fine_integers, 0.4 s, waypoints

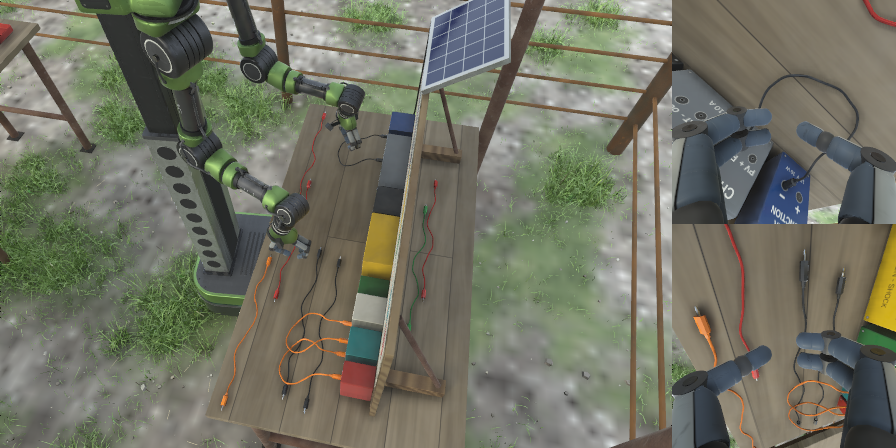R 330 -376 934, 28 -6 -96, 96 -5 28, 24, tips 0 -21 130, 12 20 131, -12 20 130. L 469 104 942, 16 -21 -96, -48 83 -26, 24, tips 0 21 130, 12 -20 130, -12 -20 130. Base. Camera 526 -1125 2248, -5 56 -83, 100 9 0
32987,-37640,93375,21034,19853,2326,2421,0,-2104,12965,1151,2033,13081,-1151,2021,13048,46926,10357,94244,-7900,29081,-3727,2422,0,2119,12958,1151,-2026,13036,-1152,-2001,13024,0,0,0

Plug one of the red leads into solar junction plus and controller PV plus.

30389,-42800,91874,21933,20155,1330,2412,0,-2097,12971,1151,2081,13092,-1151,2073,13057,39502,3629,94329,-14462,25698,-4721,2411,0,2112,12964,1151,-2078,13046,-1151,-1991,13032,24,-8,-2
